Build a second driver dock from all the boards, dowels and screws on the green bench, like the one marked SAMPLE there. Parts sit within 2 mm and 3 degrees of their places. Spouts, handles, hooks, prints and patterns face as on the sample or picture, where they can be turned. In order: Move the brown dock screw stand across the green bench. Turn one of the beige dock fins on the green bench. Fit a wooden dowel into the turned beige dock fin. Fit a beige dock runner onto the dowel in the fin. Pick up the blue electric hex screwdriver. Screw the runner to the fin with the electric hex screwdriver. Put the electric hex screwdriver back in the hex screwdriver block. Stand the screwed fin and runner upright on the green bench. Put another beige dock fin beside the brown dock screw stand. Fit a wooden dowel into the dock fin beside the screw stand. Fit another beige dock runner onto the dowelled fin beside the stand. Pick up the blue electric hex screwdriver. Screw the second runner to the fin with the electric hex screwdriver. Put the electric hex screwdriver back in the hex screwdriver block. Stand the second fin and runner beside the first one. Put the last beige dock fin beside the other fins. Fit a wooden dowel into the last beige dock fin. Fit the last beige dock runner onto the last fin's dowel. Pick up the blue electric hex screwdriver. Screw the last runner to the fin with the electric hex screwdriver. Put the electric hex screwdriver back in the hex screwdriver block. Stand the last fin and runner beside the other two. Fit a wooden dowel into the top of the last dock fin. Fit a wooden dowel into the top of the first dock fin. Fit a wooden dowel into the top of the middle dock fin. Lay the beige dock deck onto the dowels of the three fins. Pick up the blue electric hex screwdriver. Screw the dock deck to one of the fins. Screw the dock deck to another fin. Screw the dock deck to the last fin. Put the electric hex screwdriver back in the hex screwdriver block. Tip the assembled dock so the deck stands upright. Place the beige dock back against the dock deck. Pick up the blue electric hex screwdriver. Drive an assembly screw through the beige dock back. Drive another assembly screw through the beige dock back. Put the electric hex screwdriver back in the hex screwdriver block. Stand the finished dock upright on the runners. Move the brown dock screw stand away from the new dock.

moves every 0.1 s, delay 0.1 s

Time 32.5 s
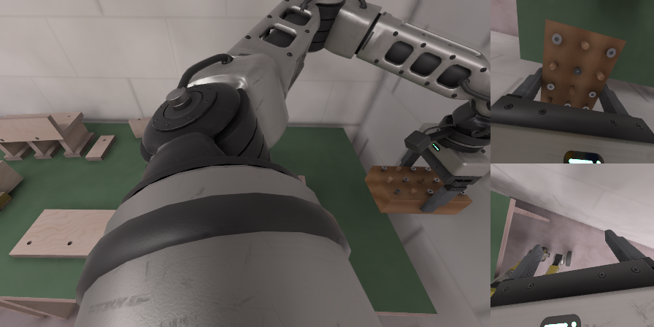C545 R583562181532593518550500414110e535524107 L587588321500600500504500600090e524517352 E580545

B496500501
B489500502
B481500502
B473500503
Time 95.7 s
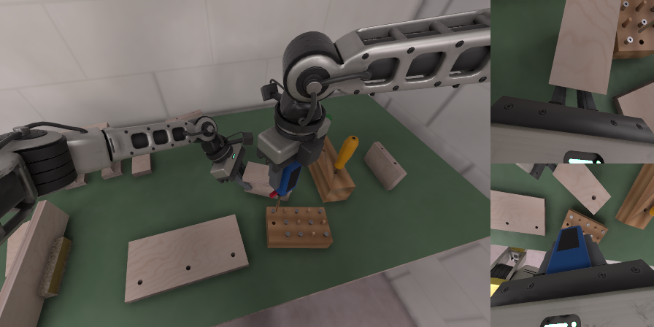C550 R517584312500600500579499561042e587516300 L502627338555582484473500404017e422557301 E500550

R498500503
R496502505
R496504504
R497505502
R498506501
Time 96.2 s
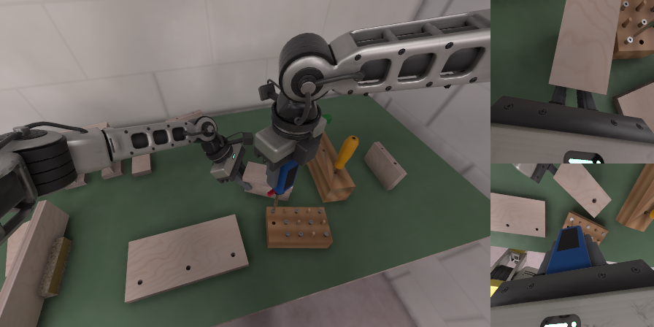C550 R516585314500600500579499561042e586517301 L502627338555582484473500404017e422557301 E500550

R499506501
R500505500
R501506500
R501505500
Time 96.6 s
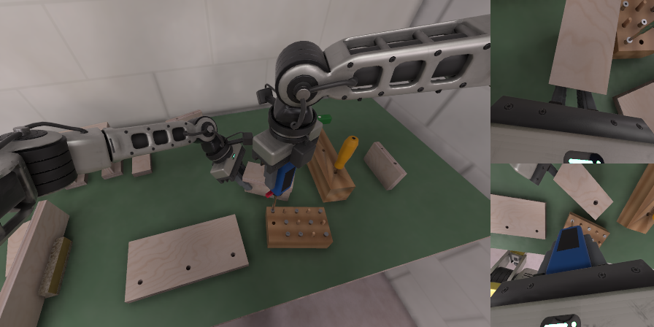C550 R516587314501600501579499561042e585518302 L502627338555582484473500404017e422558301 E500550

R501506500
hold
hold
R501501499
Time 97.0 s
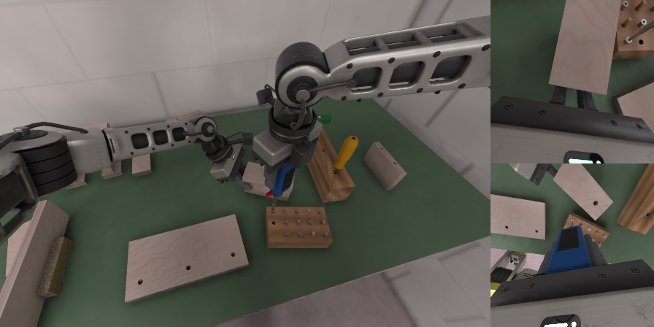C550 R516587315501600501579499561042e585518302 L502627338555582484473500404017e422558301 E500550

R501496499
R500483500
R500470500e502483496
R500463500e501480495
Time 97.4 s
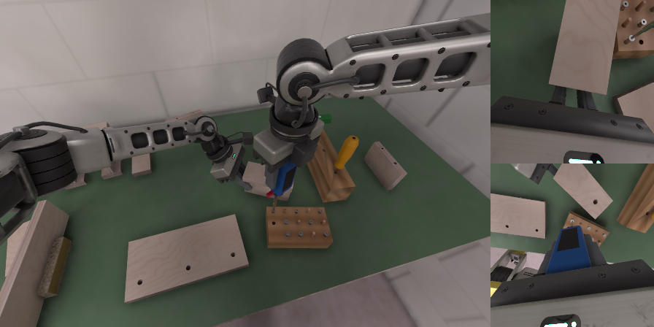C550 R516583314500600500579500561042e586515301 L502627338555582484472500404017e422557301 E500550

R500463501e501481495
R502467504e502485495
R505471510e503488495
R511472523e504491495
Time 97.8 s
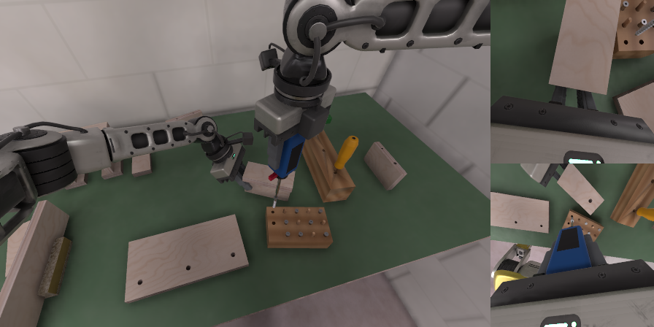C550 R517568315500600500579499561042e587508299 L502627338555582484473500404017e422558301 E500550

R516473534e506494495
R517483535500500501500e504498497
R514493528
R508501516
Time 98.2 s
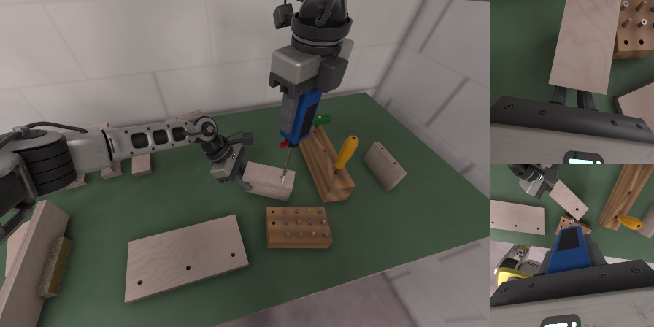C550 R523560328499600500579501561042e588507297 L502627338555582484473500404017e422557301 E500550

R502503505
hold
hold
hold
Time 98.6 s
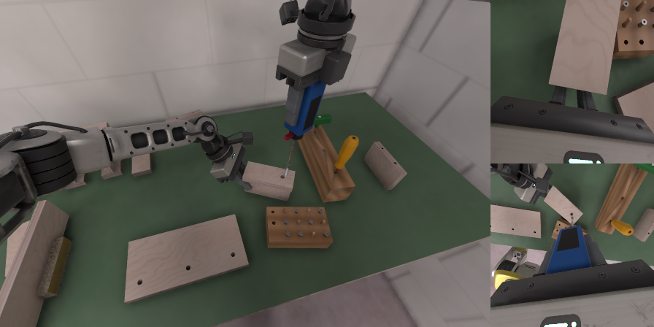C550 R524561331500600500579500561042e588508298 L502627338555582484473500404017e422557301 E500550

R498501502
R497502503
R497504503
R497506503
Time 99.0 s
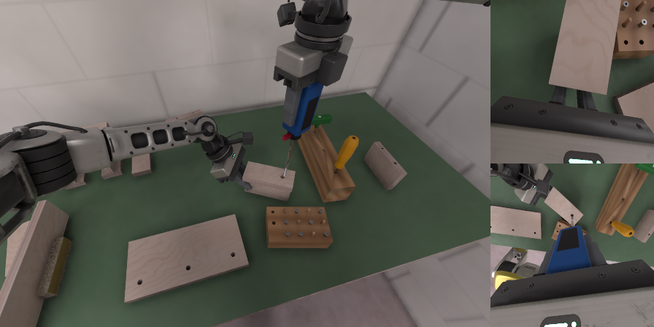C550 R523562332500600500579500561042e587508298 L502627338555582484473500404017e422557301 E500550

R499507502
R500506501
R500506500
R500507499
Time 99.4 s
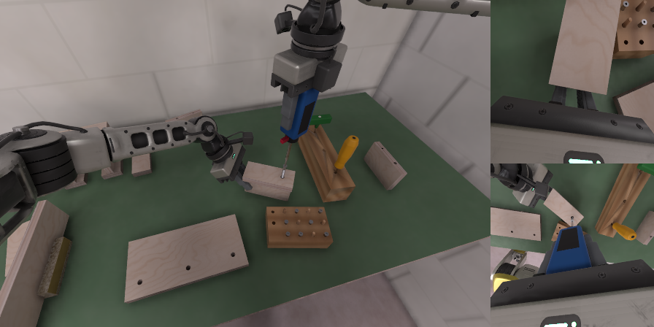C550 R523565332500600500579500561042e587510299 L502627338555582484473500404017e422557301 E500550

R500507499
R500508500
R500508500
R500508500
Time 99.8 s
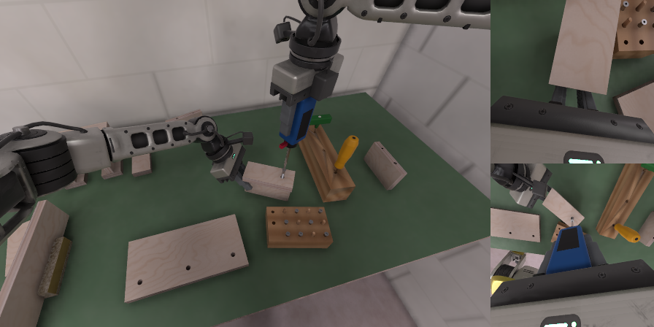C550 R523569332500600500579500561042e587511299 L502627338555582484473500404017e422557301 E500550

R500508500
R501509500
R501510500
hold
